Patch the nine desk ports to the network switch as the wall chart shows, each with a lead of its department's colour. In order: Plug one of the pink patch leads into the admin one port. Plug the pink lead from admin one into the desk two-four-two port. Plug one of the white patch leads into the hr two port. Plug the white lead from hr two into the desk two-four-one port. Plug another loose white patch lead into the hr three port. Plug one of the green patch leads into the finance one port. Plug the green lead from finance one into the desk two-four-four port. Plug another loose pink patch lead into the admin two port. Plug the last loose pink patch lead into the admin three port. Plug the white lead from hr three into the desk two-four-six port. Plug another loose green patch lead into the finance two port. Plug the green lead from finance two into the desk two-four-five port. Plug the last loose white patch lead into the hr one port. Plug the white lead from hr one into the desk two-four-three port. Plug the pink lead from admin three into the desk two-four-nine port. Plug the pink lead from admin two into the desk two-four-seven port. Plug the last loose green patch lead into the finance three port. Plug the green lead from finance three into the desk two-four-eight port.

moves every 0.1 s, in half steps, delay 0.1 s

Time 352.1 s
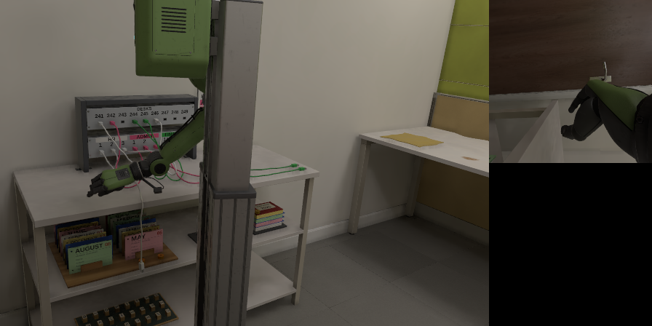C517 R392633569425560526451475417018t515524624i515570625m507544574r490540566e487555589

hold
hold
B496500500
B485500498
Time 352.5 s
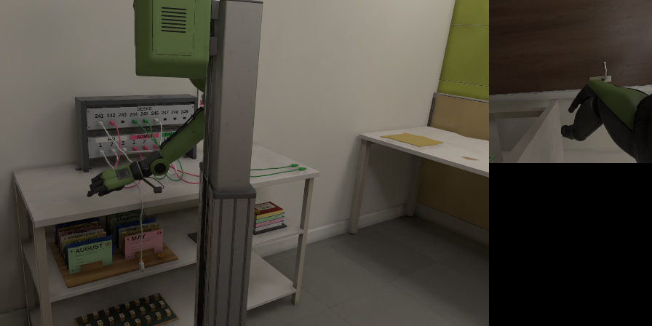C517 R392633569425560526451475416018t515524624i515570625m507544574r490540566e487554589

B470500495
B456500493
B446500491
B441501490
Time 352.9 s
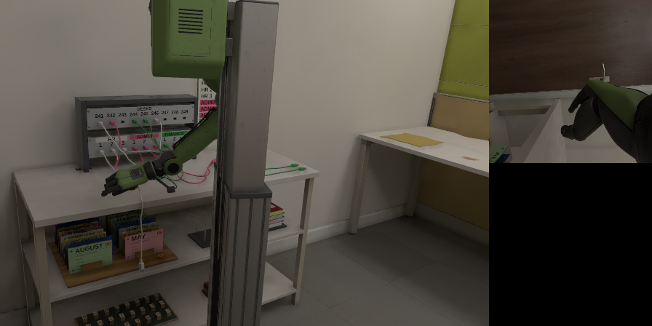C517 R406633573425561527450475417018t515524624i515570625m507544574r490540566e498554592

B443501490
B450500493
R496502499 B462500496
B477500497
